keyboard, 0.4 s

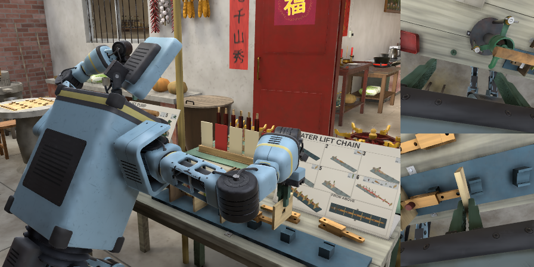R 253 524 990, 0 100 0, 76 0 -65, 7. L -341 281 1561, 0 100 0, 77 0 -64, 110. Base. Camera 648, -1 29 96, 100 2 0

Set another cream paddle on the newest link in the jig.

R> f6 s1 x7
